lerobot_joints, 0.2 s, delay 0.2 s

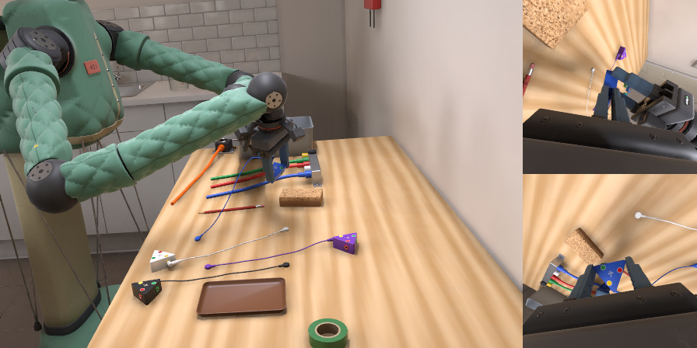R joints 42 52 -28 94 -102 102 54, 791 -452 131, 0 30 -95, -47 -84 -27, 55. L joints 69 2 -81 89 37 -50 131, 764 -415 151, 46 -67 -58, 37 -45 81, 7. Torso joints 695. Camera 961 -1620 524, -17 93 -32, 99 15 -8
{"right_j1.pos": 41.6, "right_j2.pos": 51.6, "right_j3.pos": -28.1, "right_j4.pos": 94.4, "right_j5.pos": -102.0, "right_j6.pos": 102.4, "right_j7.pos": 54.4, "right_grip.pos": 50, "left_j1.pos": 68.7, "left_j2.pos": 1.7, "left_j3.pos": -81.4, "left_j4.pos": 89.3, "left_j5.pos": 37.0, "left_j6.pos": -50.3, "left_j7.pos": 131.3, "left_grip.pos": 7, "t1.pos": 694.9}

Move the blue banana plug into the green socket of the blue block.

{"right_j1.pos": 40.1, "right_j2.pos": 52.6, "right_j3.pos": -27.1, "right_j4.pos": 95.7, "right_j5.pos": -102.2, "right_j6.pos": 99.4, "right_j7.pos": 49.5, "right_grip.pos": 41, "left_j1.pos": 69.3, "left_j2.pos": 6.3, "left_j3.pos": -81.0, "left_j4.pos": 91.8, "left_j5.pos": 44.3, "left_j6.pos": -44.2, "left_j7.pos": 125.0, "left_grip.pos": 0, "t1.pos": 695.5}
